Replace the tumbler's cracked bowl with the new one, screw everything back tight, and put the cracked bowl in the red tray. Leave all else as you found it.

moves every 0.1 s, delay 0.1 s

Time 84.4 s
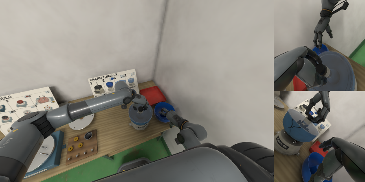C549 R549658322494594533452468582096t517487622i529606623m506607625r487540567e578603201 L504641335499600501400499497040t517482624i526425624m506425624r487460566e406586283 E486549

L501497501499555499500
L502498500499556499500
L503499500499556500500
L503498500500557500500
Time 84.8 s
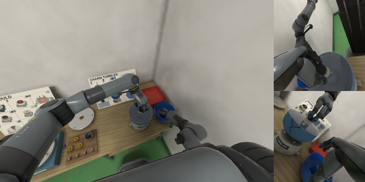C549 R549658322494594533452468582096t517487622i529606623m506607625r487540567e578603201 L504641335500600501428500570041t517482624i526425625m506425624r487460566e423581293 E486549

L502498500500555500500
L501499499499543500500e546486505
L500499499499527501500
L499499499500514501500e515491502
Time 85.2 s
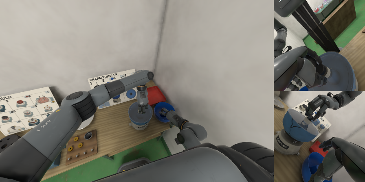C549 R549658322494594533452468582096t517487622i529606623m506607625r487540567e578603202 L504641335501600500490500599041t517482624i526425625m506425624r487460566e445575298 E486549

hold
L499500500
Lt500497500i500502500m500502500
Lt500494500i500505500m500505500
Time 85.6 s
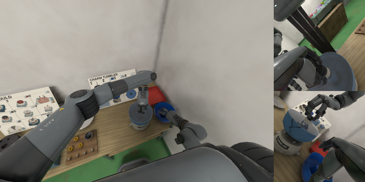C549 R549658322494594533452468582096t517487622i529606623m506607625r487540567e578603202 L504641335500600500497500600041t517482624i526425625m506425624r487460566e449573298 E486549

hold
Lt500495500i500505500m500505500
Lt500495500i500501500m500505500
Lt500495500i500499500m500499500
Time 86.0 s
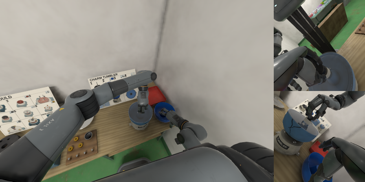C549 R549658322494594533452468582096t517487622i529606623m506607625r487540567e578603202 L504641335500600500497500600030t517475624i526429625m506430625r487460566e449573298 E486549

Lt500500499i500501500m500501500
Lt501492498i499507499m500505498r500500499
Lt501482494i499511497m500511496r500500497
Lt502475492i499514496m500514495
Lt502478493i499512497m500512496r500500497
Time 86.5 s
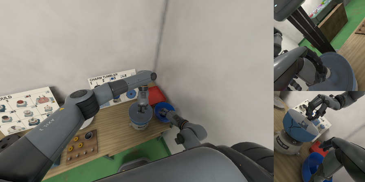C549 R549658322494594533452468582096t517487622i529606623m506607625r487540567e578603202 L504641335500600500497500600026t517473623i526430625m506431624r487460565e449573298 E486549

Lt502484495i499509498m500509497r500500497
Lr500500497
Lt502484496r500500497
Lr500500497
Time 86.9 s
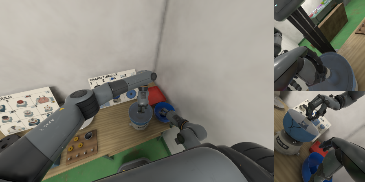C549 R549658322494594533452468582096t517487622i529606623m506607625r487540567e578603202 L504641335500600500497500600025t517472623i526430624m506431624r487460561e449573298 E486549

hold
hold
Lr500499499
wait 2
L500499501500498500500r500499499
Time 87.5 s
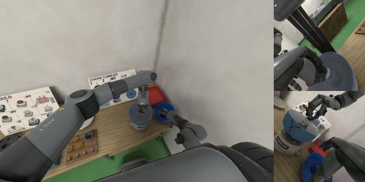C549 R549658322494594533452468582096t517487622i529606623m506607625r487540567e578603202 L504641335500600500497500600025t517472623i526430624m506431624r487459558e449573298 E486549

L499499501500492500500
L499500501500474500500t502483495i499510498r500499499
L499500500500455500500t503481494i499511497m500511496r500499499e452509497
L500500500500445500500t505478493i499513497m500513496
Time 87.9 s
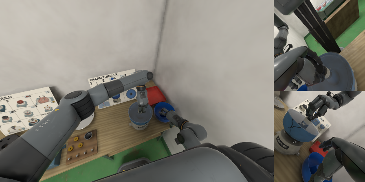C549 R549658322494594533452468582096t517487622i529606623m506607625r487540567e578603202 L504641335499600500480500598025t515472623i526430625m506430624r487458557e444574298 E486549

L500500501500442500500t507477492m500514495
L500500501500442500500
L499500500500443500500i499514496e446505479
L499501500500444500500
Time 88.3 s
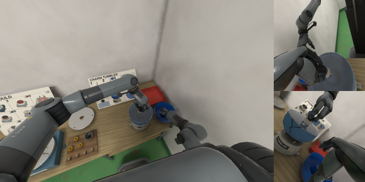C549 R549658322494594533452468581096t517487622i529606623m506607625r487540567e578603202 L504641335499600500410499544025t518471623i526430625m506431624r486457556e420579293 E486549

L499501500500447499500e465512476
L500501500501449499500e476525473
R499500501500499500500 L500501500501450500500
L500501500500448500500
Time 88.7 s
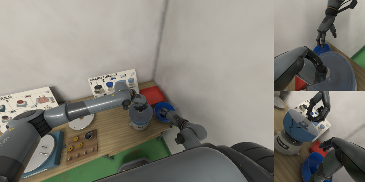C549 R549657322494594533452468581096t517487622i529606623m506607625r487540567e578603202 L504640335499600500405499469024t518472623i526430624m506432624r486457556e405584284 E486549

L501502500500446500500
L501501500501444500500
L501501500501443501500t501476492i499513497m500510497
R501501500 L502502501501443501500
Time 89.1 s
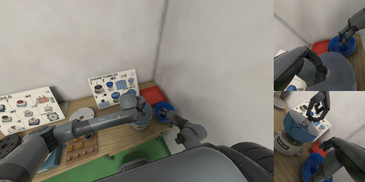C549 R549657323493594533451468581096t517487622i529606623m506607625r487540567e579603202 L504640334500600499456500410025t518472623i526431624m506432624r486457556e409599275 E486549

L502502502500443501500e551522500
L501501501500451501500
L500501501500466502500e534506503
L500501501500482501500t502488497i500506499m500506498
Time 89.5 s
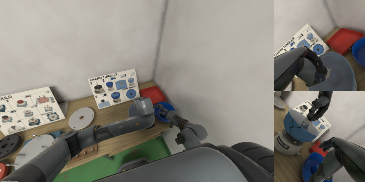C549 R549657322493594533451468581096t517487622i529606623m506607625r487540567e579602202 L504640335501600500523500403025t516473623i525431624m506432624r486457556e428609274 E486549

L500501501500495501500t501500500i500499500m500501500
L499502501500501500500t501501500m500499500
L500502500500502500500t501501500i500498500m500498500
L500501500t500501500i500498500m500497500
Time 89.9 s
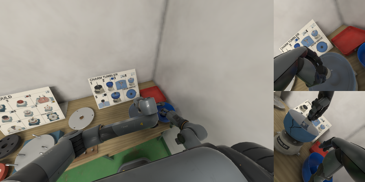C549 R549658322493594533451468581096t517487622i529606623m506607625r487540567e579602202 L505640335500600500536500407029t516476624i526430624m506432624r486457556e432610274 E486549

Lt500501500i500497500m500497500
Lt500505500i500496500m500496500r500501504
L500500500t500505500i500498500r500501505
Lt500503500i500499500r500500506
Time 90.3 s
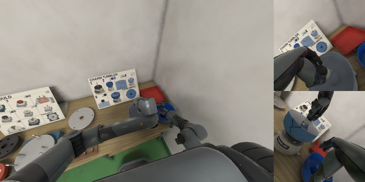C549 R549658322493594533451468581096t517487622i529606623m506607625r487540567e579602202 L505640335500600500536500407036t516479624i526427625m506427624r487458558e432610274 E486549

L500500500500513500500r500501506
L500500500500535500500r500501505
L498500500500550499500e450481502
L497499499499556499500
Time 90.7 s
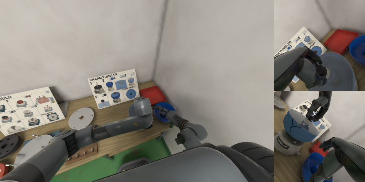C549 R549658322493594533451468581096t517487622i529606623m506607625r487540567e579602202 L504641335499600500504500400038t516481624i526426625m506426624r487459565e425608274 E486549

L497499499499557499500r500500501
L499499500500557498500e464464510
L500498501500555498500
L499498502500552499500
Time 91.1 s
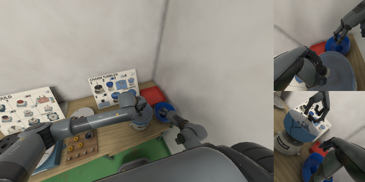C549 R549658322493594533451468581096t517487622i529606623m506607625r487540567e580602202 L504641334499600500428499430038t516481624i526426625m506426624r487459566e407596277 E486549

L499499502499549499500
L499498502499548499500
L500498502499548499500
L501498501499550499500
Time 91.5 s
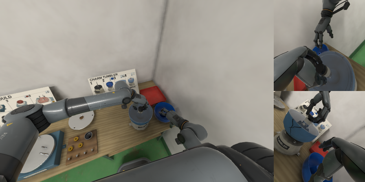C549 R549658322493594533451468581096t517487622i529606623m506607625r487540567e579602202 L503641335498600501400498495039t516481624i526426625m506426624r487459567e405579286 E486549

L501498500499554498500
L502498500499557498500
L502498500499557499500
L502499500500557500500
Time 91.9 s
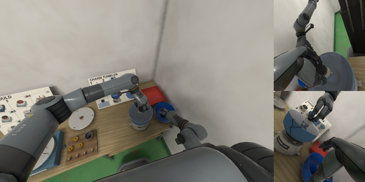C549 R549658322494594533451468581096t517487622i529606623m506607625r487540567e579602202 L504641335500600501427500568039t516481624i526426625m506426624r487459567e421577294 E486549

L502499500500556500500t501498500i500501500m500501500
L501499500500545501500t501492500i500500501m500507500e550488505
L500499499500529501500t500491500i500499500m500508500
L499500500500513501500t500496500i500503500m500501500r500500499
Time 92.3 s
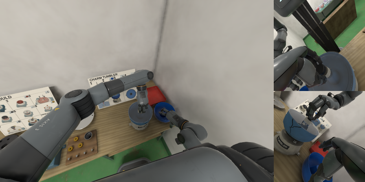C549 R549658322493594533451468581096t517487622i529606623m506607625r487540567e579602202 L504641336501600500489500599033t517477624i526426625m506429625r487459567e444573299 E486549

L498500500500500501500t500496499i500505499m500501499r500500497
L498500500500479501500t501493498i499507499m500503498
L497500500500458500500t501491497r500500497e456509499
L497500500500446500500r500500497
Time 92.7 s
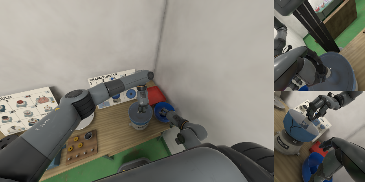C549 R549658322493594533451468581096t517487622i529606623m506607625r487540567e579602202 L504641335500600500475500597028t516473623i526428625m506430624r487459564e444573299 E486549

L497499499500443500500t502490498i499508499m500507499r500500497e438509488
L499499499499443500500r500500497
L499500499500443500500m500507498r500500497
L499501499500445500500
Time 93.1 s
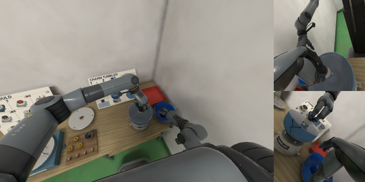C549 R549658322493594533451468581096t517487622i529606623m506607625r487540567e579602202 L504641335499600500412499547026t516473623i526429625m506431625r487459560e421577294 E486549

L499501499500448499500r500499498e463505479
L499501499500451499500e473517477
L500501498500452499500
L501501498500451500500m500504499r500499499e494534476
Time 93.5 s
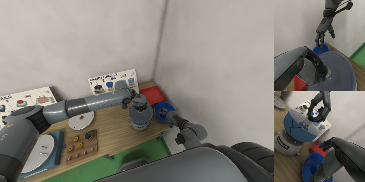C549 R549657322493594533451468581096t517487622i529606623m506607625r487540567e579602202 L504640335499600500403499475026t517473623i526429625m506432624r487458558e405580286 E486549

L501501499501448500500
L502502499501445500500
L502502500501444500500
L502501500501443501500
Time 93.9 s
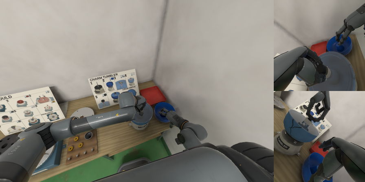C549 R549658322493594533451468581096t517487622i529606623m506607625r487540567e580602202 L504640335500600499440499420026t517473623i526430625m506432624r486458557e407596277 E486549

L502501501500442501500e548526499
L502501501500446501500e548515505
L502501501501459501500
R500500501 L501501501501475501500t502492498i500503499m500502499
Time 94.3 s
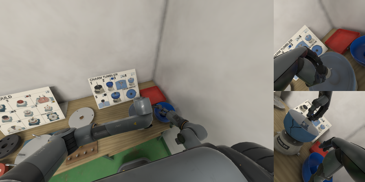C549 R549657322493594533451468581096t517487622i529606623m506607625r487540567e579602202 L504640335500600499524499403027t516474623i526431625m506432624r486458557e425607276 E486549

Lt501497500i500501500m500501500
L501501501500505500500t501500500i500499500m500499500
L500501501500528500500t501501500i500498500m500499500e471490503
L500501501500547500500t501502500i500498500m500498500
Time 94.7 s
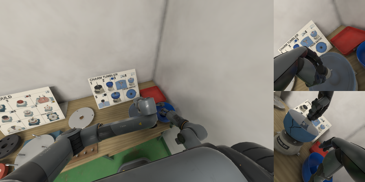C549 R549657322493594533451468581096t517487622i529606623m506607625r487540567e579602202 L505640335500600500529500404029t515476624i526430625m506431624r486458557e430608275 E486549

L498500500500555499500t500502500i500497500m500498500e448476501
L498499500499556499500t500503500i500497500m500497500
L498499500499556498500t500503500
L499498500499556498500m500498500r500501504e470459512
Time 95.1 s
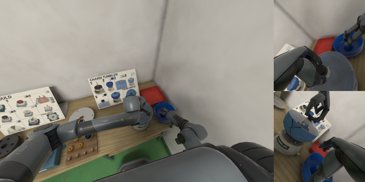C549 R550657322493594533451468581096t517487622i529606623m506607625r487540567e580602202 L505641334498600500451499413035t516479624i526426625m506428624r486458557e411599277 E486549

L499498501500552498500r500501505
L499498502500549498500r500501505
L500499502499546499500m500499500r500501505
L500498502499545499500r500501505
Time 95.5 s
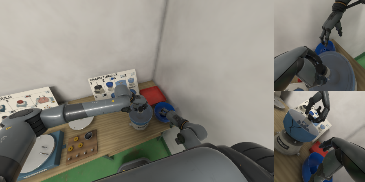C549 R549658322493594533451468581096t517487622i529606623m506607625r487540567e579602202 L503641335499600501405499470038t516480624i526426625m506427624r487459562e403582284 E486549

L501498501499546499500
L501498500499551499500
L502498500499555499500i500501500
L502498500499557499500
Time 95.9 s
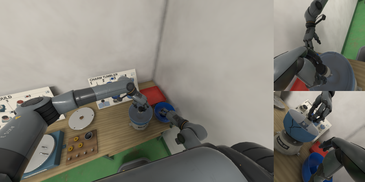C549 R549658322494594533451468581096t517487622i529606623m506607625r487540567e579603202 L503641335499600501408499540039t516481624i526425625m506426624r487460566e413575292 E486549

L502499500499557499500
L502499500499557500500
L502499499500553501500t501496500m500503500e559488508
L501499499500539501500t501490500m500509500
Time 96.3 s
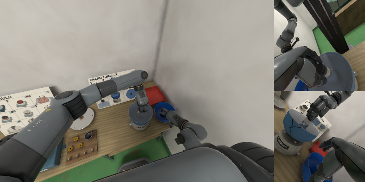C549 R549658322494594533451468581096t517487622i529606623m506607625r487540567e579603202 L504641336501600500459500591039t516481624i526425625m506426624r487460567e436574298 E486549

L500499499500522501500t501498500i500502500m500500501
Lt500497499i500504499m500500499r500500499
L498500500500493501500t500495498i500506499m500501498r500500497
L499501500500470500500t501491498i500506499m500504498
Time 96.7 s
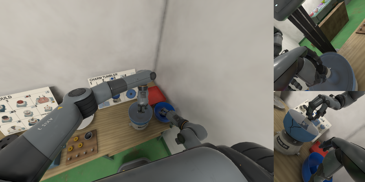C549 R549658322493594533451468581096t517487622i529606623m506607625r487540567e579602202 L504640335500600500494500600030t517475623i526428624m506428624r487460566e448572299 E486549

L499500500500452500500t501492498r500500497e450508497
L499500500500444500500i500505499r500500497
L499500500500443500500t501492498i499507499m500505499r500500497e440507487
L499500500500443499500i499508499r500500497
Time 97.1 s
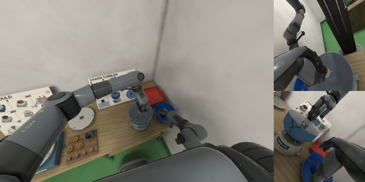C549 R549658322493594533451468581096t517487622i529606623m506607625r487540567e580602202 L504641335499600501432499573027t517472622i526428624m506429624r487460562e431575297 E486549

L499501500500444500500r500500497
L500501500500448500500e459495483
L500501500500453499500t500492498r500499498e468497484
L500501500500455499500e476516479
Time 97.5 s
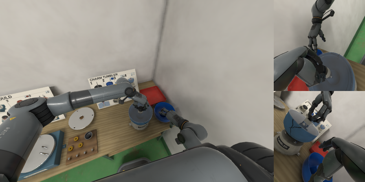C549 R549657322493594533451468581096t517487622i529606623m506607625r487540567e579603202 L504640335498600500400498504026t517473623i526429625m506430624r487460559e409575291 E486549

L500501500500455500500
L500502500501453500500r500499499e496537478
L501502500501449500500
L501502501501445500500
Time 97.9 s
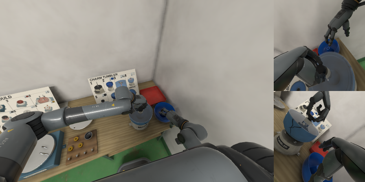C549 R549657322493594533451468581096t517487622i529606623m506607625r487540567e579602202 L504640334500600499420499440026t517473623i526430625m506431623r487458557e403584282 E486549

L501502501501443501500
L501502501501443501500
L501502502500442501500e548525501
L501501502500447502500e547514507
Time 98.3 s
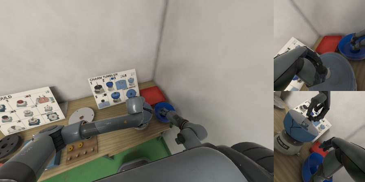C549 R549657322493594533451468581096t517487622i529606623m506607625r487540567e579603202 L505640334501600500490500401026t516474623i526431624m506431623r487458557e414602276 E486549

L500501501500462502500t502489498i500504499m500502500r500499499
L500501501500477502500t502493499i500503500
L499502501500491501500t501498500i500501500m500501500r500501500
L499502501500500501500t500501500i500499500m500499500r500501501
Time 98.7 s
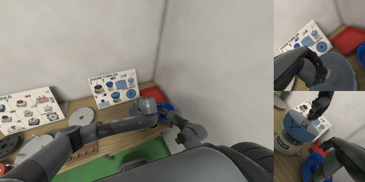C549 R549657322493594533451468581096t517487622i529606623m506607625r487540567e579602202 L505640335500600500538500407027t516474623i526431625m506431624r486457556e429606278 E486549

L499502500500503500500t500501500i500498500m500498500
Lt500502500i500498500m500497500
Li500498500
Lt500502500i500498500
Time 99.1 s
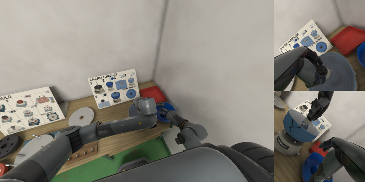C549 R549657322493594533451468581096t517487622i529606623m506607625r487540567e579602202 L505640334501600500535500406032t516477623i526429625m506429624r487458557e429606277 E486549

L500499500500506501500
L500499500500527500500i500499500r500501502e472488502
L499500500500547499500t501502500i500499500m500499500r500501505
L497500500500555499500r500502506
